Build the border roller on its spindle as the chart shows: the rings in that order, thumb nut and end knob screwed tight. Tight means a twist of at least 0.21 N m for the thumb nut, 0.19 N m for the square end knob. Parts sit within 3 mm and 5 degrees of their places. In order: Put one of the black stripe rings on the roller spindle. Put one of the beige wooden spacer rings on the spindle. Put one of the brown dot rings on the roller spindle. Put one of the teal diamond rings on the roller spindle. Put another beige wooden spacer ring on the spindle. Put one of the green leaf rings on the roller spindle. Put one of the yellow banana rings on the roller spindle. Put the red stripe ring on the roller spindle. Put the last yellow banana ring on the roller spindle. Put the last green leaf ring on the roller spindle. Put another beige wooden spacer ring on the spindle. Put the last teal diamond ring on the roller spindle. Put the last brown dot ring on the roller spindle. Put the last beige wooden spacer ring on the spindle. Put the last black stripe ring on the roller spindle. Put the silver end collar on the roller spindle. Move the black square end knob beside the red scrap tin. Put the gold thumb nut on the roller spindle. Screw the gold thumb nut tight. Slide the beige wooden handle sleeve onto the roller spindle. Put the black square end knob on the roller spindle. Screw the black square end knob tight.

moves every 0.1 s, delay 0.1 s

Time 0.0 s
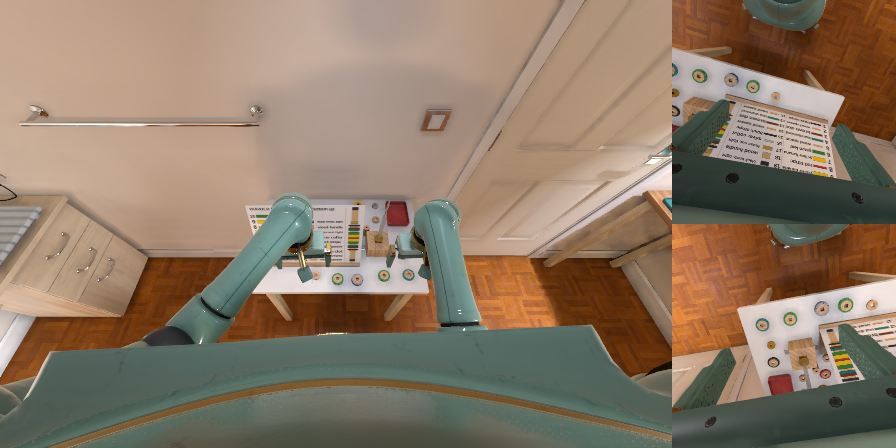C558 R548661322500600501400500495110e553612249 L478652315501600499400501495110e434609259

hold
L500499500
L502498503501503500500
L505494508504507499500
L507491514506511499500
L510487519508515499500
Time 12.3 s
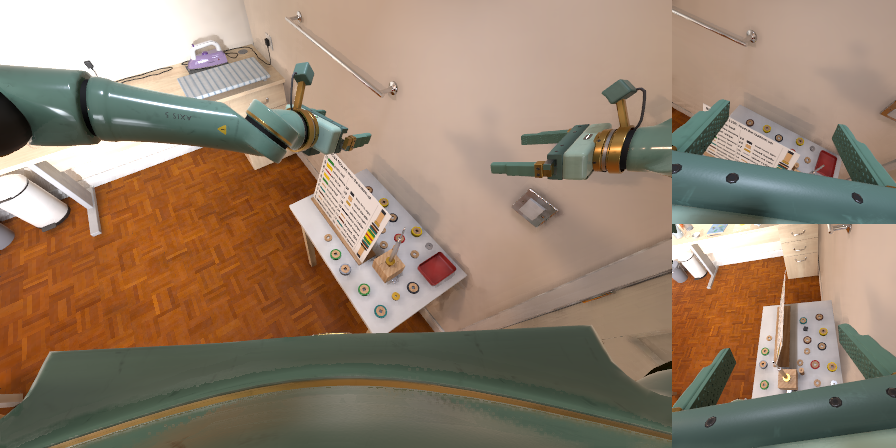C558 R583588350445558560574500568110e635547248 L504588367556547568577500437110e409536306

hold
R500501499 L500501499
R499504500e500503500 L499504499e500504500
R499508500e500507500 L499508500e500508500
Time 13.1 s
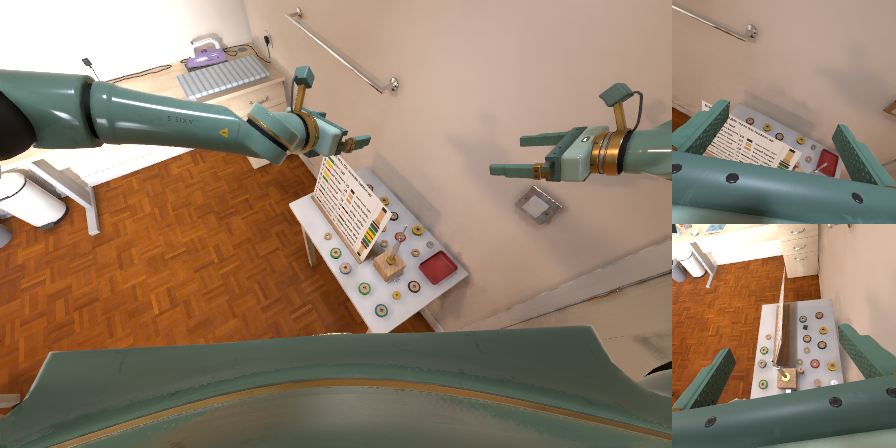C558 R583590349445558560574500568110e635548248 L504590367556547568577500437110e409537306

R500518500e500517501 L500518500e500518500
R500515500e500516500 L500516500e499517501
R499516499e500516500 L500516499e499517501
R499517499e500517500 L500516499e499517500
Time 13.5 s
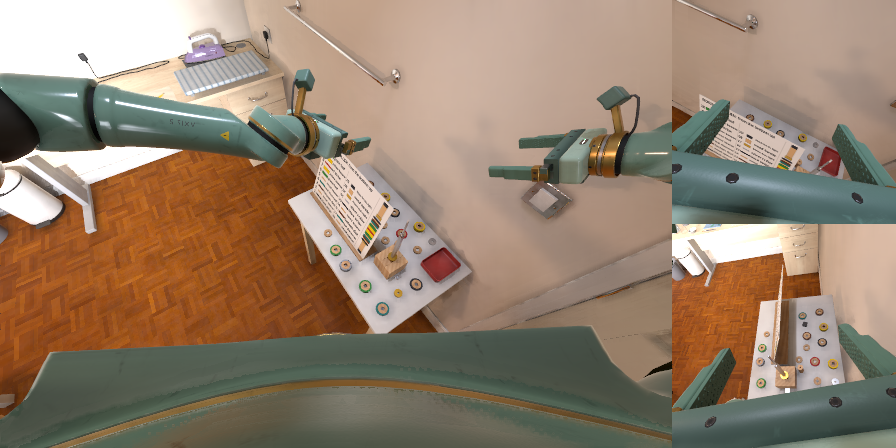C558 R583590349445558560574500568110e635548248 L504590367556547568577500437110e409539306

R500517500e500516501 L499517500e500517500
R500515500e500515501 L499516500e500516501
R500516500e501516500 L500516500e500516501
R500521499e500520500 L500520500e500520501
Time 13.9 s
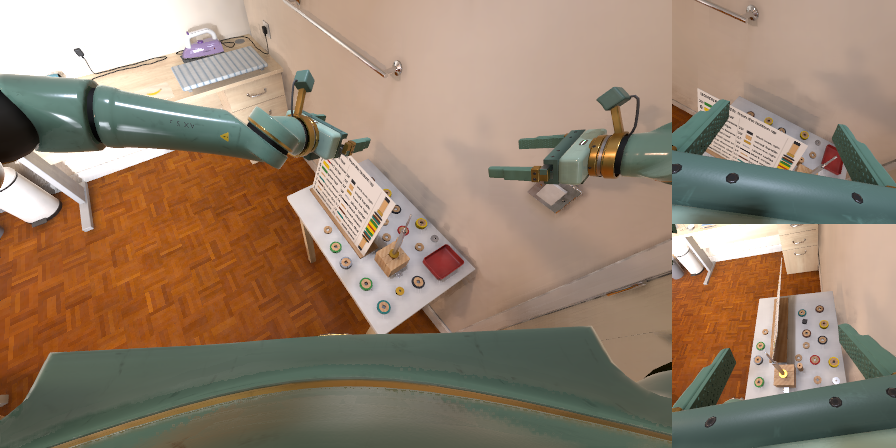C558 R583590349445558560574500568110e635547248 L504590367556547568577500437110e409537306

R500519500e500519500 L500520499e500520501
R500518500e500518500 L500518499e499519501
R500518499e500518500 L500518500e499519501
R500519499e500519500 L499519500e499519501
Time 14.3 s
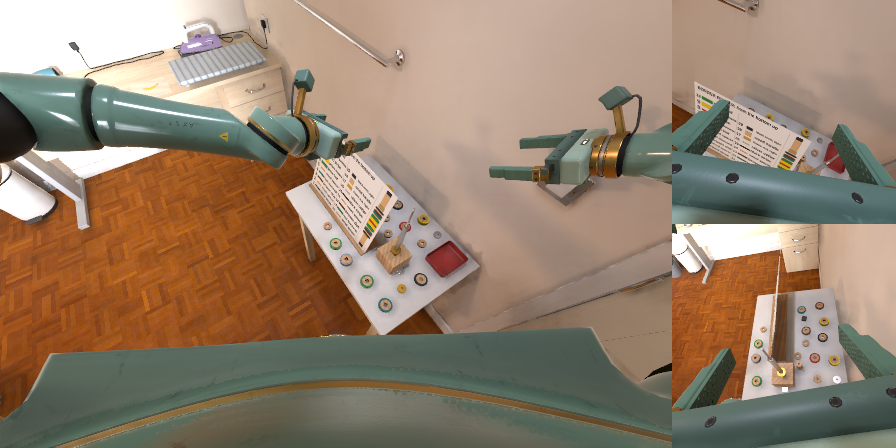C558 R583591348445558560574500568110e635547247 L504590366556547568577500437110e409538306

R500518500e500520500 L500518500e499519501
R500520500e500522500 L500520500e499521501
R500520500e500523500 L500520500e499521501
R499520500e500523500 L500520499e499521502
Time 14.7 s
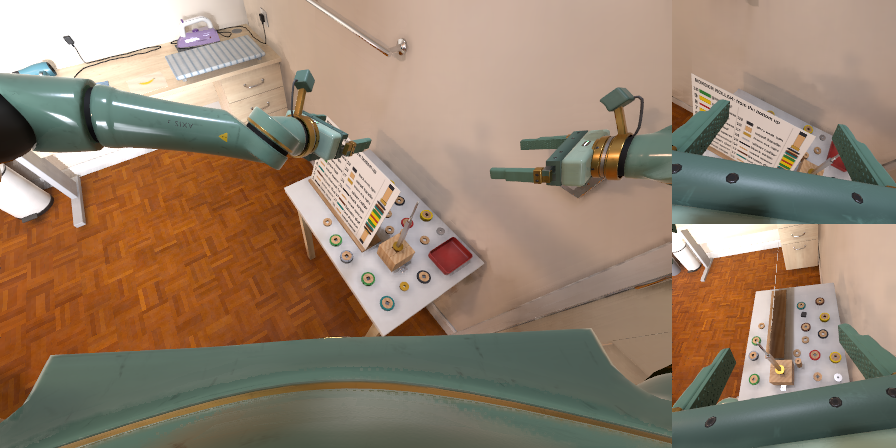C558 R583590348445558560574500568110e635547246 L504590365556547568577500437110e409538306

R499521499e500524500 L500520499e499521502
R500522499e499526499 L499522500e499523502
R500521500e499525500 L500521500e499522502
R500519500e499524500 L500520500e499521502
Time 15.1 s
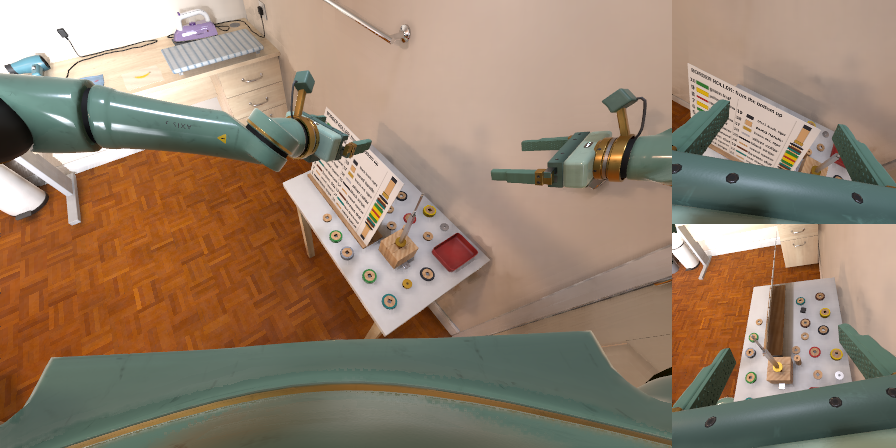C558 R583591347445558560574500568110e635550245 L504590364556547568577500437110e408539306

R499519500e499524500 L500519499e499520502
R499518500e499524499 L500517499e499519502
R500517499e499523499 L500517500e499518502
R500517499e499522499 L499517500e499518502
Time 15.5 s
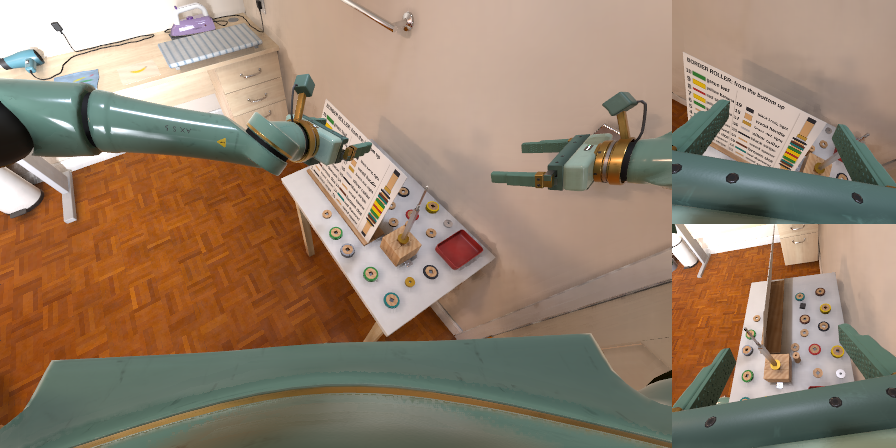C558 R583590345445558560574500568110e635551243 L504590363556547568577500437110e408538305

R500516499e499522499 L499516500e498518502
R500514500e499523499 L500514500e498517503
R500512499e499524499 L500512499e498515503
R500508500e499518499 L500508499e498511502
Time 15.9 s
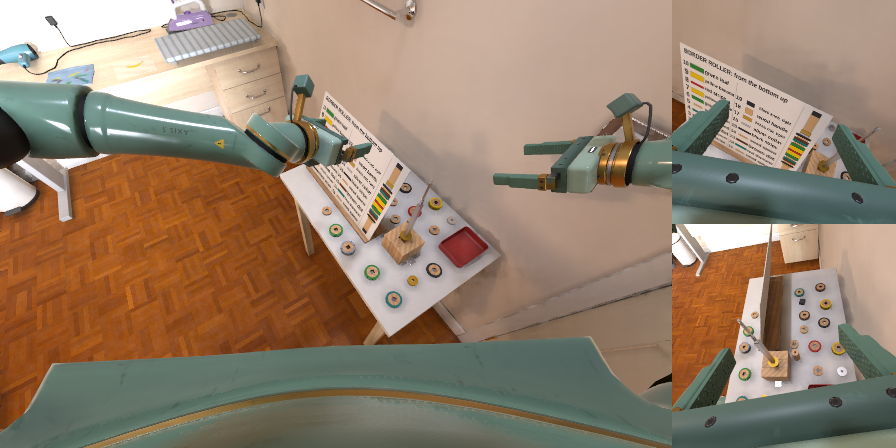C558 R584589344445558560574500568110e635554241 L504589361556547568577500437110e407538304

Re499509500 L500503500
R500500499
hold
L500501499
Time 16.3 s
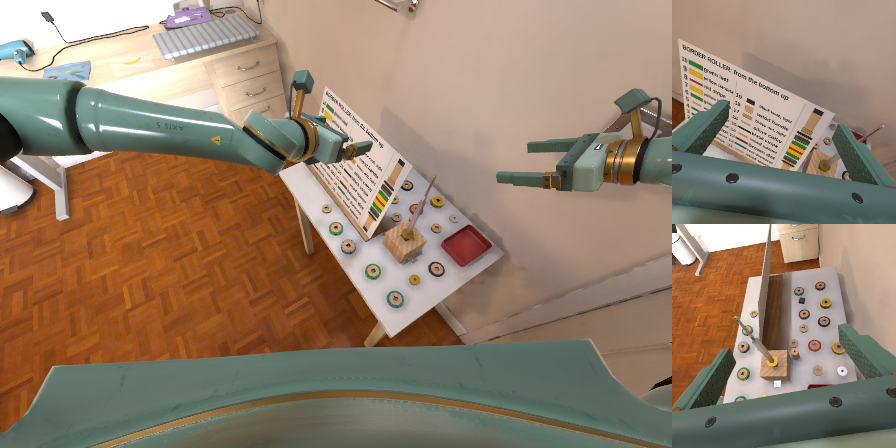C558 R584588343445558560574500568110e634554241 L504588361556547568577500437110e407537304

hold
hold
R499502500 L500502499
R500506500e500508501 L500506499e500507501
R500510500e499515500 L500511500e499512502
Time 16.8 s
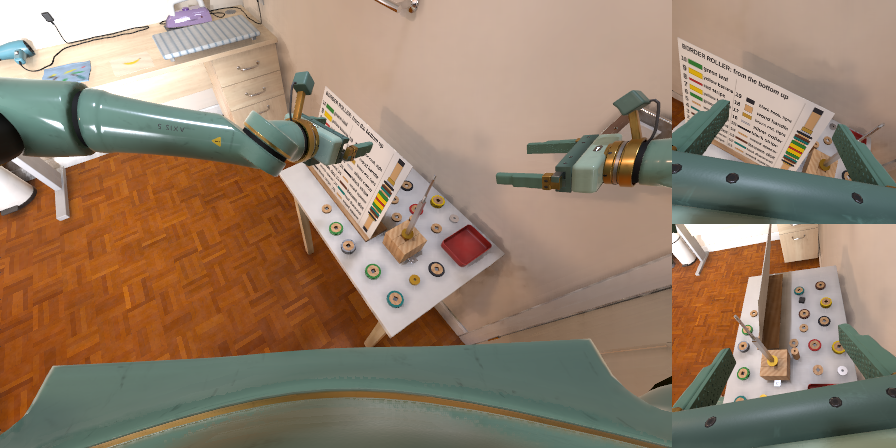C558 R583589343445558560574500568110e634555241 L504588361556547568577500437110e407538304

R500515500e499521500 L500515501e499517503
R500518500e499523500 L500518501e498520503
R499524499e498527500 L500523499e498525504
R499526500e498528500 L500526500e498528504
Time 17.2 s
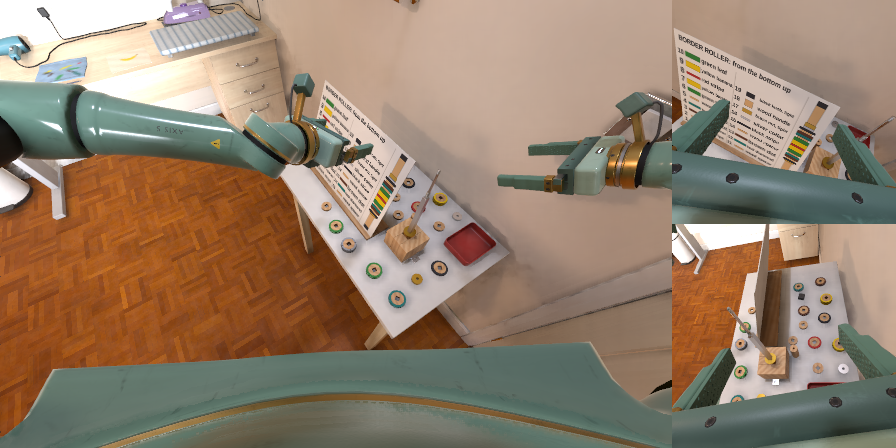C558 R584589341445558560574500568110e634557238 L504588359556547568577500437110e407539304

R500528500e498529501 L500529500e498530504
R500526500499500500500e498528500 L500526500e498528504
R500521500e498526500 L500521500499500500500e498524504
R500519500e498524500 L500519499e498522504
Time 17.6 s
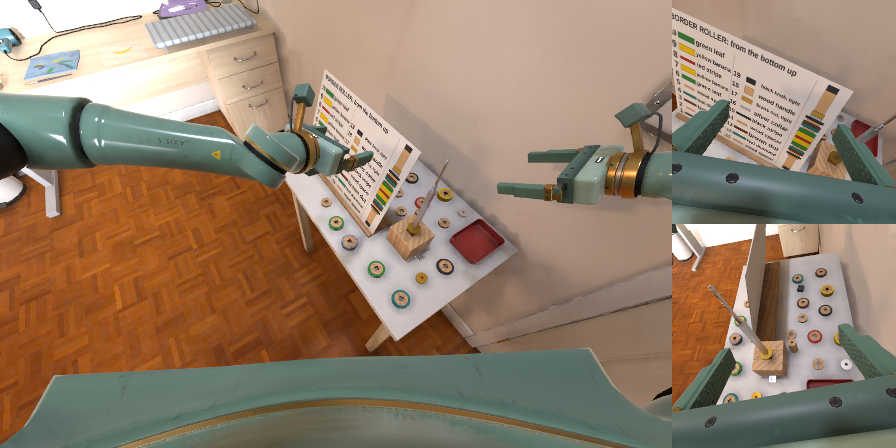C558 R584591338445559559574500568110e633558235 L505590356556547568577500437110e406541302

R499519499e499523500 L499519499e498522504
R499518500e499523500 L499519500e498522505
R500520500e498524500 L500521500e498523505
R500520500e498524500 L500520500e499523505
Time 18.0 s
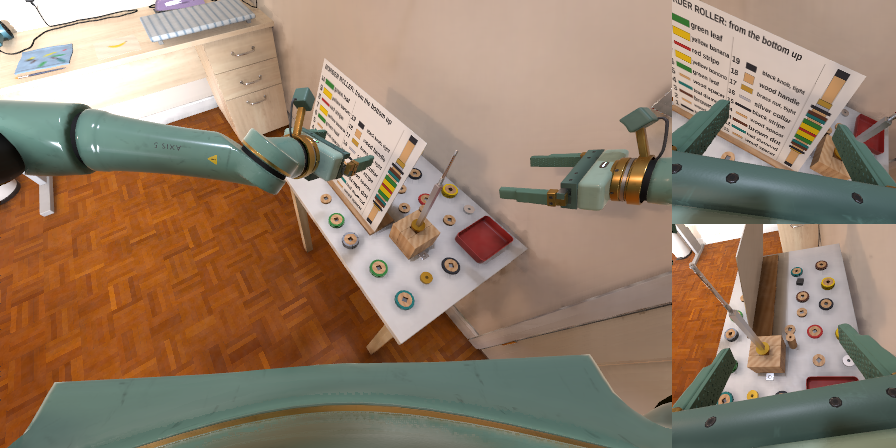C558 R584590335445559559574500568110e632561232 L505590353556548568577500437110e405543301

R500520499e498523500 L500519500e498523505
R500519500e498523500 L500519500e498523506
R500520500e498525500 L500521500e498524506
R500521500e497526500 L500522500e498526506
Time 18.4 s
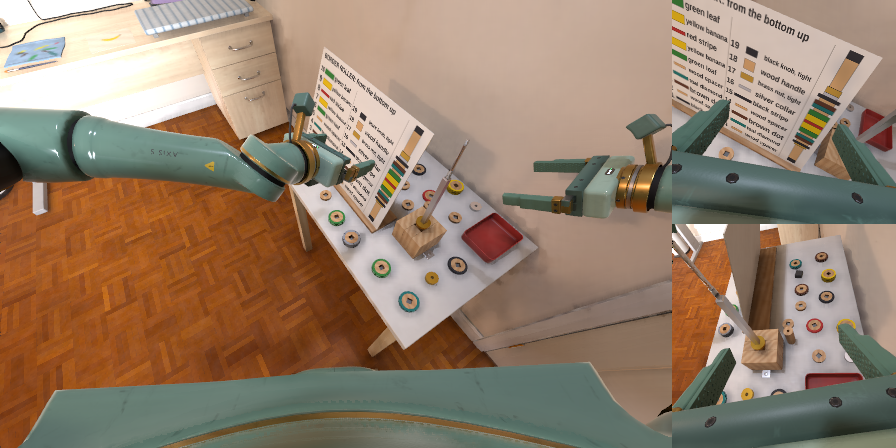C558 R584590331445559559574500568110e632561228 L505590349556548568577500437110e405543300

R500521499e497525500 L501520499e498525506
R499520500e498524500 L500520499e498525506
R499520499e497524500 L500520500e498525506
R500520500e497524500 L500520500e498525506
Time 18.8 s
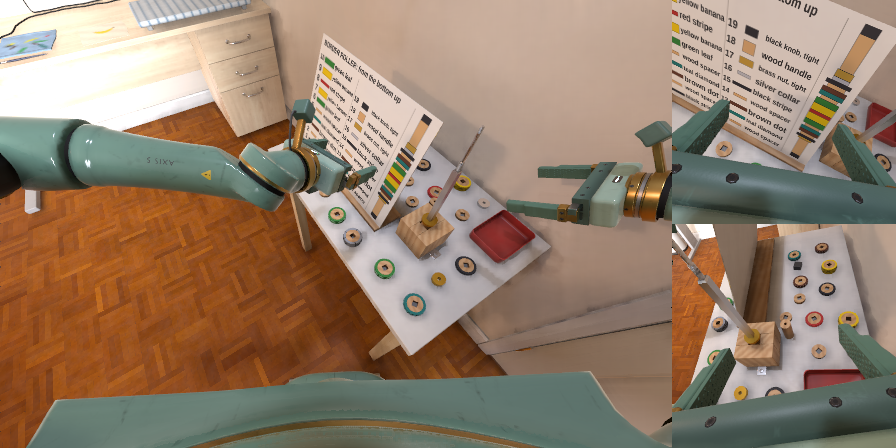C558 R584590327445559559574500568110e631563224 L505590345556548568577500437110e404545298

R500519500e497523500 L500519499e498524506
R500518500e497523500 L500519500e498524506
R500517499e497522500 L500517500e498523506
R500518499e497522499 L500518499e498525506
